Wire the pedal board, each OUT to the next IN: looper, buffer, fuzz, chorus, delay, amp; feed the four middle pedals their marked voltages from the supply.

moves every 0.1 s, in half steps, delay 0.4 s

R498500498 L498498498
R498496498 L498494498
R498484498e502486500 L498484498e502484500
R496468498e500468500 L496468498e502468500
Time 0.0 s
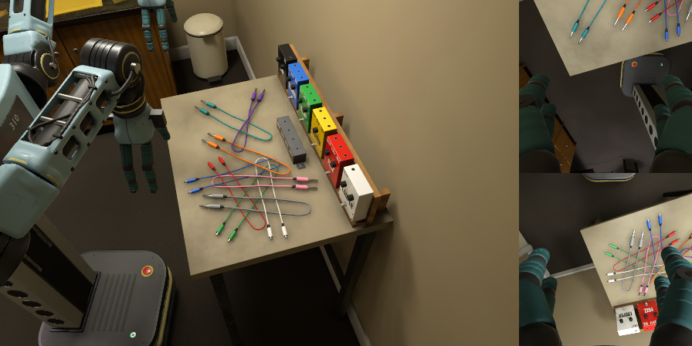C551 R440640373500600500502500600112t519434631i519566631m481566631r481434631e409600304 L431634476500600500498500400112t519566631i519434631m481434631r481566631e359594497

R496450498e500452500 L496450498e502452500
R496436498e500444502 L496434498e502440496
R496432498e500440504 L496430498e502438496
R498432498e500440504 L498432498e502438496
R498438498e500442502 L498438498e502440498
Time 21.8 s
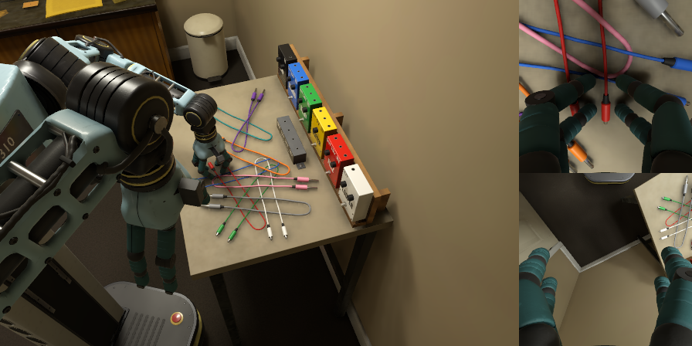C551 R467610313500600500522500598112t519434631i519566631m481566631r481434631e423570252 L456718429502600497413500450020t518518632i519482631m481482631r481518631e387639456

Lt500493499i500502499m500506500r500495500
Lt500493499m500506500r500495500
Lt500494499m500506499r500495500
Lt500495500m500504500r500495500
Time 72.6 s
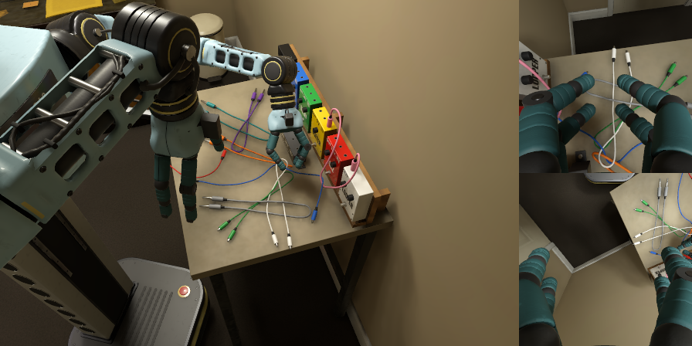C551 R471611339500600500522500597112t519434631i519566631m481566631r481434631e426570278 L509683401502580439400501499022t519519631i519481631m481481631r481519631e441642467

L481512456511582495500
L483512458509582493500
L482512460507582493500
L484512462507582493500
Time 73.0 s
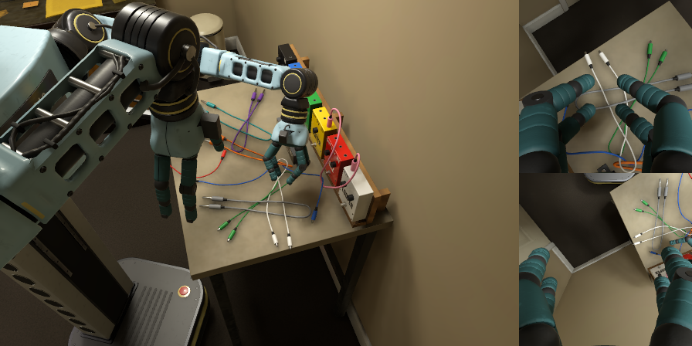C551 R471611339500600500522500597112t519434631i519566631m481566631r481434631e426570278 L506685393478585452410501543022t519519631i519481631m481481631r481519631e451642455

L484512464507582495500
L486512464505582494500
L486512466503582494500
L487514468503582494500
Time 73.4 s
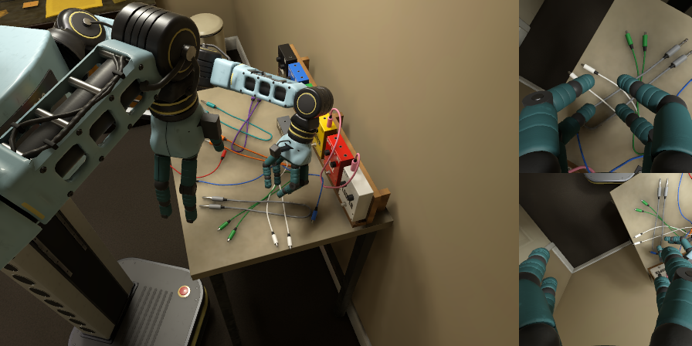C551 R471611339500600500522500597112t519434631i519566631m481566631r481434631e426570278 L503687387463588469437501578022t519519631i519481631m481481631r481519631e458640443

L489514471500582496500
L491516471500582496500
L491516473500582496500
L493516473500582496500
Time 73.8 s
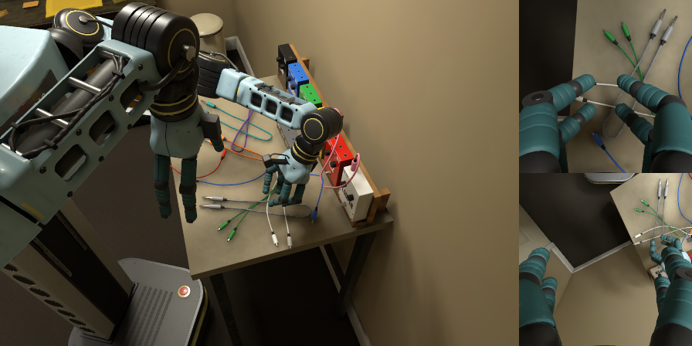C551 R471611339500600500522500597112t519434631i519566631m481566631r481434631e426570278 L501689382456589490478500598022t519519631i519481631m481481631r481519631e463638431

L495518473500582496500
L495520475500584498500
L496522477500584498500
L496524479500584498500
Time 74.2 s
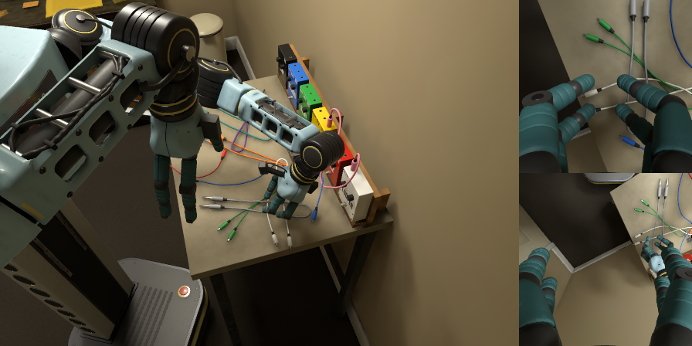C551 R471611339500600500522500597112t519434631i519566631m481566631r481434631e426570278 L500692378457590510523500597022t519519631i519481631m481481631r481519631e465635421

L498528482500582498500e496494465
L497530488500582500500
L501532494500582500500
L500532500500578500500
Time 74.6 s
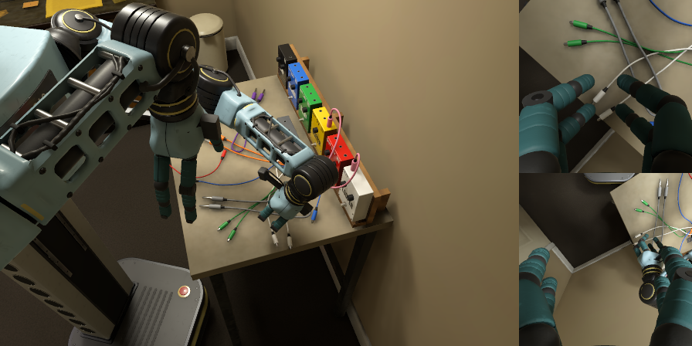C551 R470611338500600500522500597112t519434631i519566631m481566631r481434631e426570278 L500696375467590527563500577022t519519631i519481631m481481631r481519631e464634413

L500522504500558500500
L498512504
hold
hold
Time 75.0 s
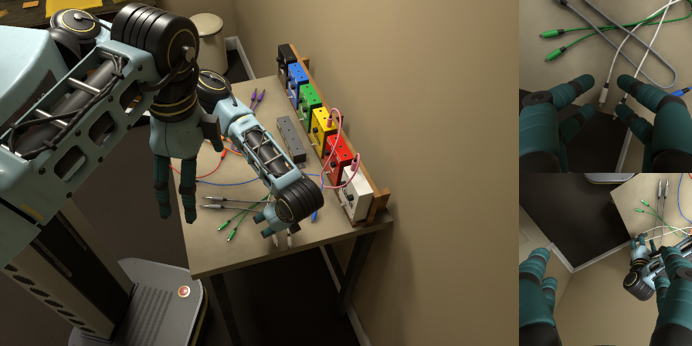C551 R470611338500600500522500597112t519434631i519566631m481566631r481434631e426570278 L500701373482590539591500542022t519519631i519481631m481481631r481519631e464634411

hold
hold
hold
hold
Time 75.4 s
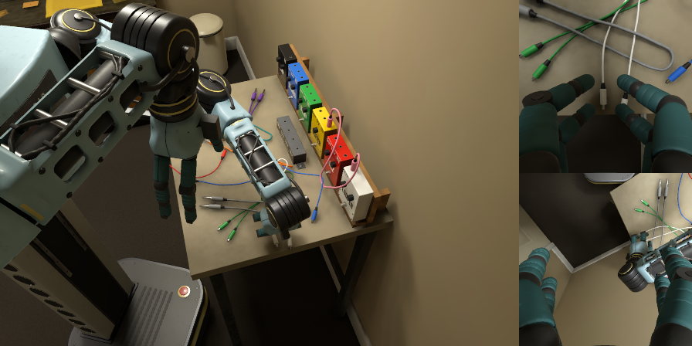C551 R470611338500600500522500597112t519434631i519566631m481566631r481434631e426570278 L500703373490590542597500524022t519519631i519481631m481481631r481519631e464635412

L498500504
hold
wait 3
L494498501498480498500t500498500i500504499m500503499r500496499
L487496505496458498500t500491497i500515495m500515495r500484494
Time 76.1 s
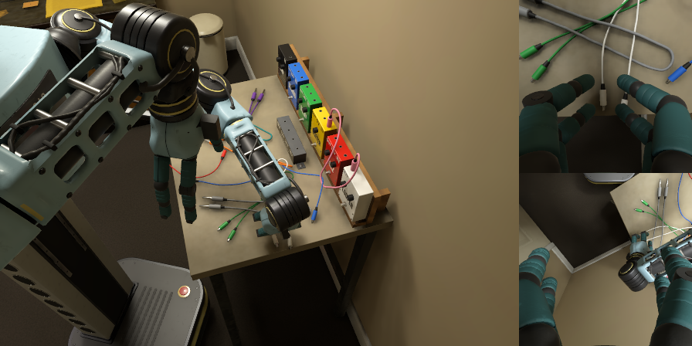C551 R470611338500600500522500597112t519434631i519566631m481566631r481434631e426570278 L501703374490590542597500524022t519519631i519481631m481481631r481519631e464635412

L483496506494440497500t500497499i500506498m500506498r500493498
L481496506494434497500t500489496i500516494m500516494r500483493
L481496506494432497500t500503502i500493503m500494503r500507503
L481496504494430497500
L481496504494430497500
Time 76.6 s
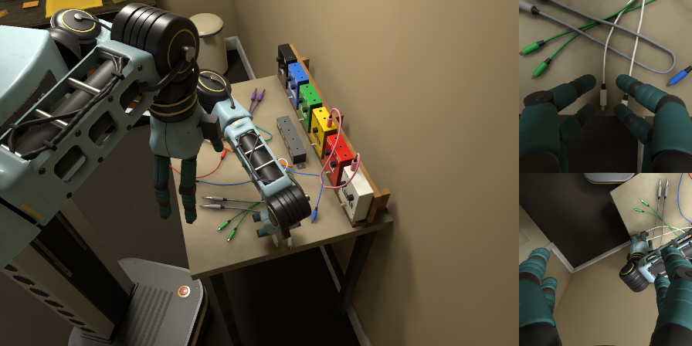C551 R470611338500600500522500597112t519434631i519566631m481566631r481434631e426570278 L500703374486591539593499536010t519514629i519488629m481488629r481512629e463636413

L483494504496430498500t500503501
L481496504496430498500e496510536
L483496504496430496500
L484496502496430496500m500499500
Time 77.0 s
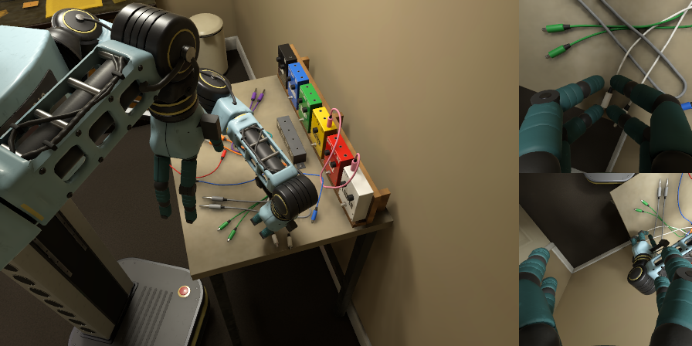C551 R470611338500600500522500597112t519434631i519566631m481566631r481434631e426570278 L497703374474592529574500567013t519515630i519486630m481486630r481513630e463638418

L484496502496432496500
L484496500496432496500
L484496500499430494500
L484496502499430494500
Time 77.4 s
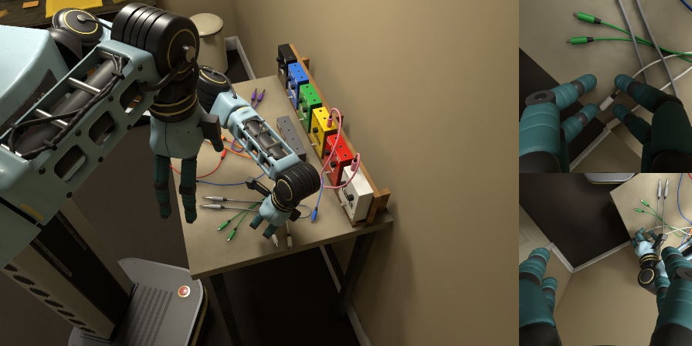C551 R471611338500600500522500597112t519434631i519566631m481566631r481434631e426570278 L494702374468594515543500590017t519517631i519483631m481484631r481516631e462640424

L484496500501430494500
L484496502501430494500
L486496502501430494500
L486496502501430494500
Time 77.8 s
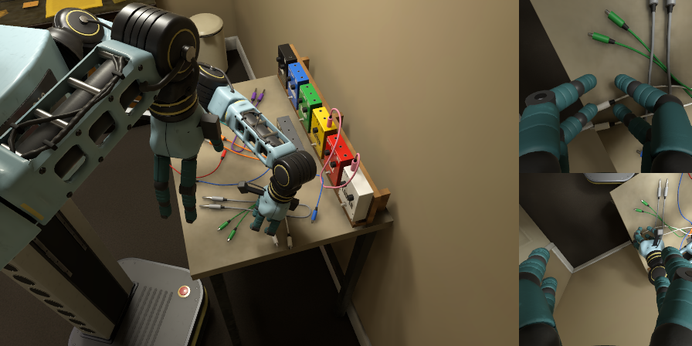C551 R471611339500600500522500597112t519434631i519566631m481566631r481434631e426570278 L492702374468595502507500600017t519517631i519483631m481483631r481516631e459644432

L486498502501430494500
L486498502503430494500
L486498502503432494500
L486496502505432494500
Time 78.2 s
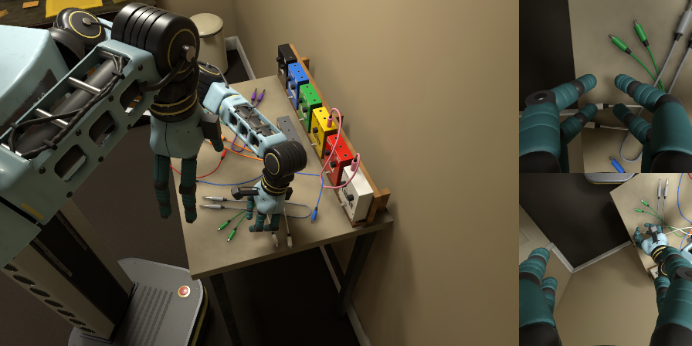C551 R471611339500600500522500597112t519434631i519566631m481566631r481434631e426570278 L490702374473596491469500595017t519517631i519483631m481483631r481516631e455647439

L483496504505430494500
L483498506506430497500
L483498508506430497500e479508526
L481498510508432497500
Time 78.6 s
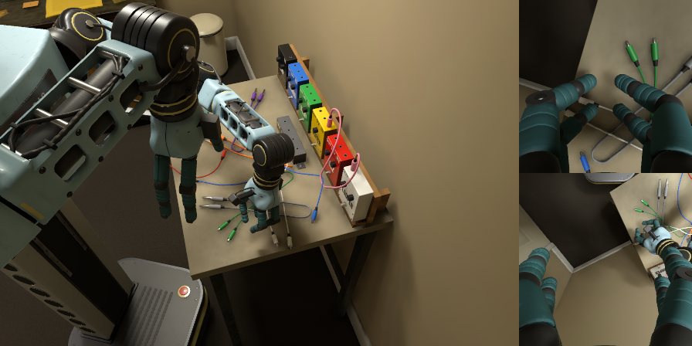C551 R471611339500600500522500597112t519434631i519566631m481566631r481434631e426570278 L488701374481597483436501577017t519517631i519483631m481483631r481516631e451649444

L479498512508432497500
L476498515510432497500
L474500517510430497500
L471500521512430499500
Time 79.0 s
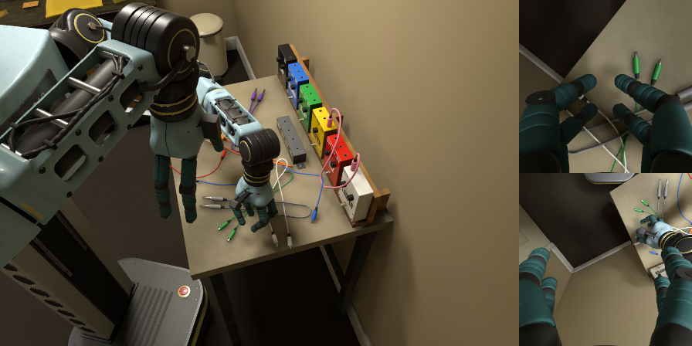C551 R470611339500600500522500597112t519434631i519566631m481566631r481434631e426570278 L486701375491598481412500547017t519517631i519483631m481483631r481516631e447651449

L469502523512430499500
L467502526510430501500
L467504528510430501500
L469504529508432503500
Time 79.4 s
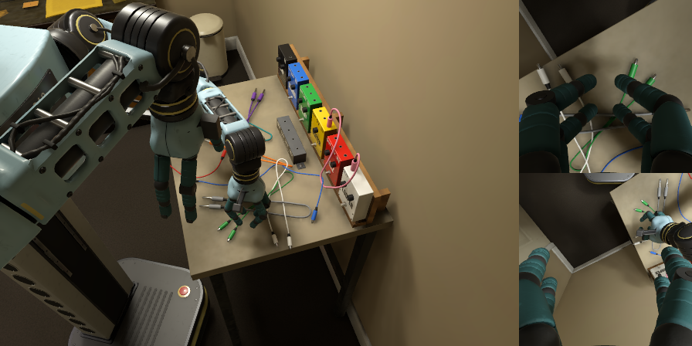C551 R471611339500600500522500597112t519434631i519566631m481566631r481434631e426570278 L483701378499599485401500512017t519517631i519483631m481483631r481516631e443653451

L469506529508432503500
L469506529506430503500
L469508529504430502500
L471508529504430502500
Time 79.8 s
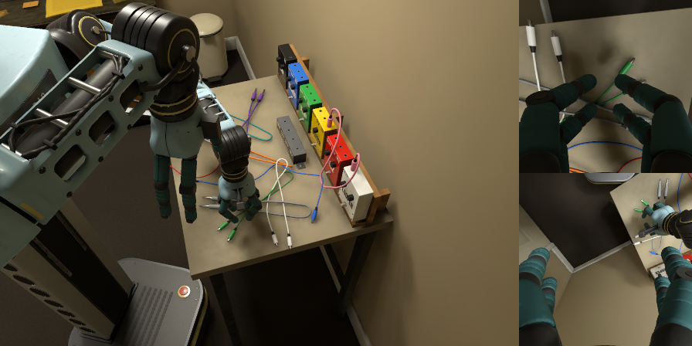C551 R471611339500600500522500597112t519434631i519566631m481566631r481434631e426570278 L478702382503600491404500474017t519517631i519483631m481483631r481516631e439655453

L473510529502430502500
L473510529502430502500
L473510529502430502500e466508514
L473512529500430502500
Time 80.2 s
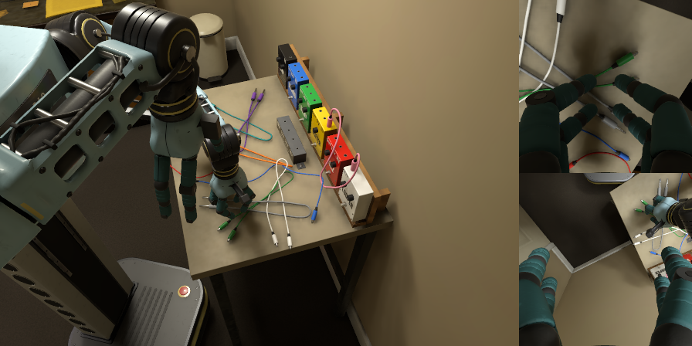C551 R471611339500600500522500597112t519434631i519566631m481566631r481434631e426570278 L473703387504600495420500440017t519517631i519483631m481483631r481516631e433658456

L475512529500430500500
L473514529500432500500
L475512527500434500500
L480510520500452502500
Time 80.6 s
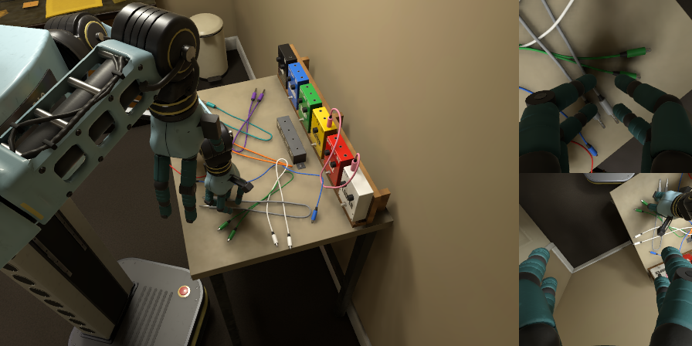C551 R470611339500600500522500597112t519434631i519566631m481566631r481434631e426570278 L469704391504600497449500414017t519517631i519483631m481483631r481516631e427659458

hold
L496502504502488500500
hold
hold
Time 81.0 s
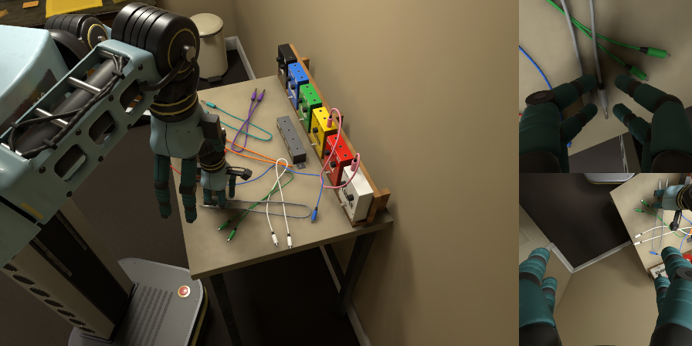C551 R470611339500600500522500597112t519434631i519566631m481566631r481434631e427570278 L466707396505600498483499401017t519517631i519483631m481483631r481516631e420661460

hold
L492516499499502492500
L488532497500504482500
L488542497499504476500
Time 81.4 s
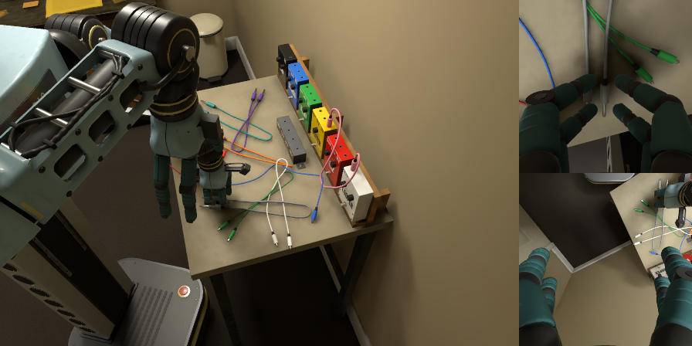C551 R471611339500600500522500597112t519434631i519566631m481566631r481434631e427570278 L465707397504600499492500400017t519517631i519483631m481483631r481516631e419661460

L490544497497502473500
L492536497498502480500
L494528495
L497518490
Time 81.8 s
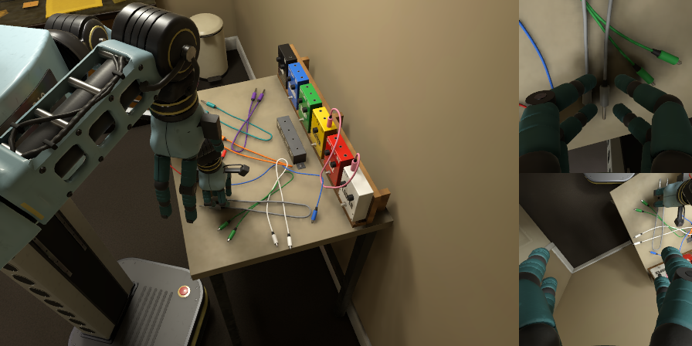C551 R471611339500600500522500597112t519434631i519566631m481566631r481434631e426570278 L464710397510600499491500400017t519517631i519483631m481483631r481516631e417661461

L498510482
L495504473
L494502467
L495500471
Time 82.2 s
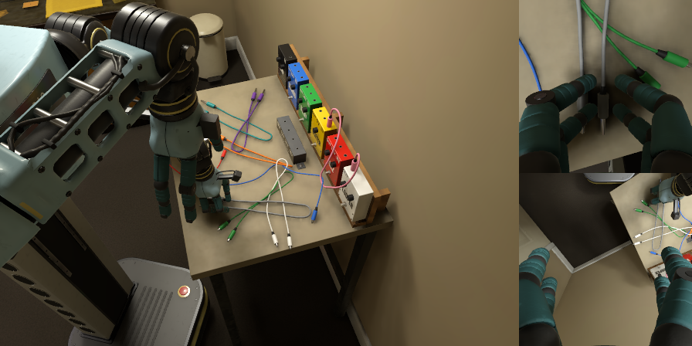C551 R470611339500600500522500597112t519434631i519566631m481566631r481434631e427570278 L464716396519598498490500401017t519517631i519483631m481483631r481516631e413661462

L496496479e510506487
L497486494
L500476504500500502500
L501464512501500510500
